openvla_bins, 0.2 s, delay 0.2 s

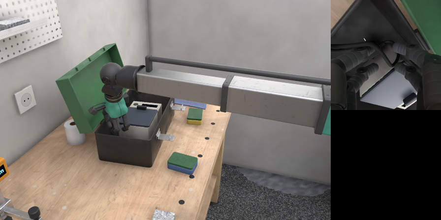R -181 60 1074, -6 69 72, -57 -61 54, 24, tips 18 -22 148, 18 18 146, -18 22 148, -18 -20 147. Camera 691, -1 -87 -49

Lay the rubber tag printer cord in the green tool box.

128 128 128 129 119 119 58 128 125 127 128 131 128 128 130 127 128 125 128
